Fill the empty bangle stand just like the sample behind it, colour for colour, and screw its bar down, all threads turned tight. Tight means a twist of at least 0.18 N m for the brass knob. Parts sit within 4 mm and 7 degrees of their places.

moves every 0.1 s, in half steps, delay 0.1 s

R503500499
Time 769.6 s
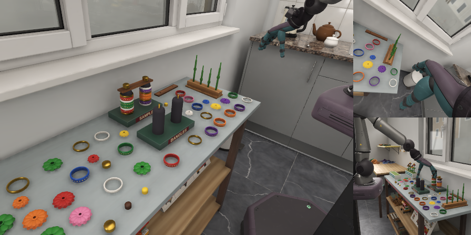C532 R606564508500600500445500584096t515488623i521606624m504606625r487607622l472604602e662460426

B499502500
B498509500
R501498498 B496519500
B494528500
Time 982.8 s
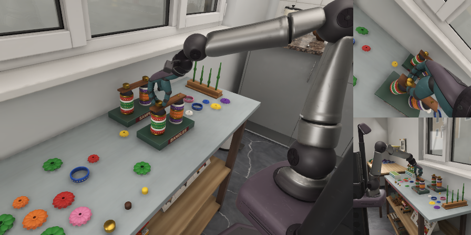C532 R488595426501600500419501559019t513528624i524564625m506562624r490541557l478541552e595516397

R499494497503620503500
R498496499504624501500
R496496499504626501500
R496496499503628499500e387542540
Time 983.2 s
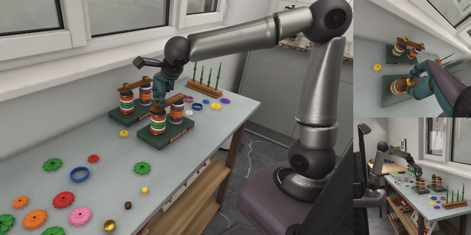C532 R488595426500600499478501598020t513528624i523564625m506562624r490542556l478542551e584516392

R496496499503628499500
R498496499503628499500t507519495r499501500
R498496499503614499500t505512498i499496499m500496499r500501500
R498496499503584499500t501502500i500499500m500499500r501500500
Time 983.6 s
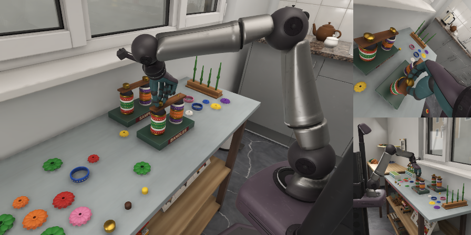C532 R488595426499600500551500586020t513529624i523564625m506563625r490542556l478542551e565523398

R499496502501552498500t500498500i500501500m500501500r500499500
R500496500500526500500t500496500i500503500m500503500
Rt501493500i500507500m500507499r500499501l500499501e491510509
R501498498t502494500m500508499r500499502
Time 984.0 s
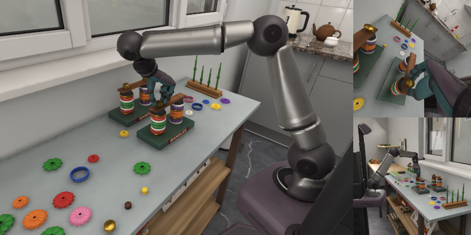C532 R488595426500600501575500566026t512525624i523567625m506566626r490542556l478542551e556528400

Rt502497500r500499506l501498505
Rm500502500l501499504
R503498499500496500500
R503498499500466500500t501500500r500500502l501499503
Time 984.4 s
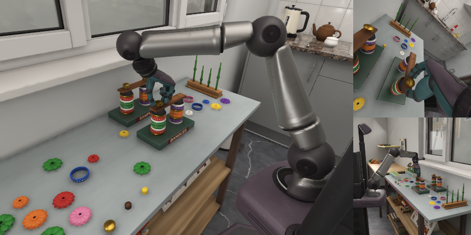C532 R487595426500600501575500566036t514521624i524572625m506573625r490540562l479540555e556529401

R504498499500426500500r500500502
R504496499500392500500r500500502l500499503
R504496499500376500500r500500502e602448477
R503498499500372500500r500500502
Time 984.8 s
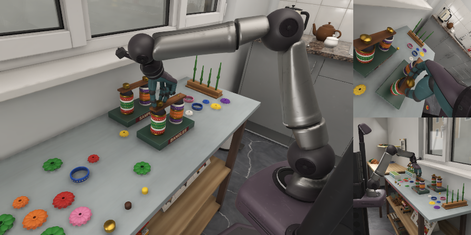C532 R488595426500600500540500592036t515521624i524572625m506573625r490540564l479539558e563524399

R503498499500372500500
R503498497502372501500
R503498497502374501500e593474468
R503498499501378503500
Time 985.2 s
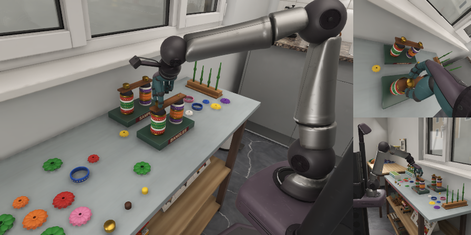C532 R488595426501600500465500594036t515521624i524572625m506573625r490540566l479539559e582517393

R502498501499382502500
R501498503499386502500e558514561
R499496502499384502500
R501494503499380504500
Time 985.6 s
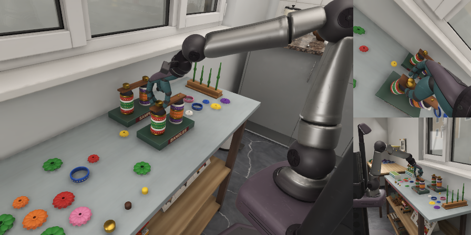C532 R488595426502600501413501549036t515521624i524572625m506573625r490540566l479539559e594515394

R501492503499376504500e546614705
R503492503497374503500
R503494503497374501500
R501496503497372501500
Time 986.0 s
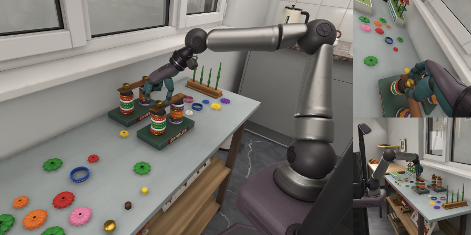C532 R488595426501600501402501478036t515521624i524572625m506573625r490540566l479539559e601531425

R502498501498372499500
R502500501498372499500e387612566
R503502499498372499500
R501502498498382499500t500502500i500499500
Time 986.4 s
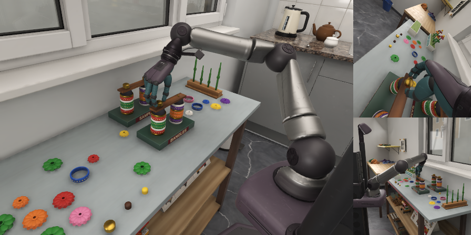C532 R488594426500600501444501417036t515521624i524572625m506573625r490540566l479539559e590553444

R501500498501404498500t501508499i500497500m500498500r500500499l500501500
R501498498501434498500t500509500i500491500m500492500r500500501l500500501
R503498499t500503500i500499500m500499500r499500500
R503498499501494498500t500507498i500496499m500497499r500500499l501500499
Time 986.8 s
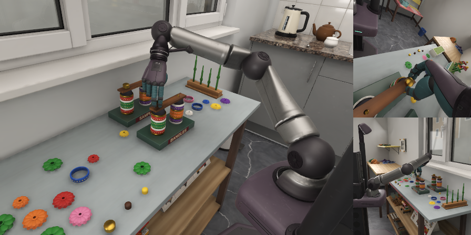C532 R487595426499600500495500400025t515527624i524567626m506568625r490540566l478539559e572562445

R504498499500516500500t501514496i499495498m500496498r500500497l501500497
R503498499500542500500t501516495i499493498m500493498e543492510
R503498499500576500500t501516495i499492498m500494498r500500497l501500497
R503496497500604500500t503515496i499491498m500495499r500500497
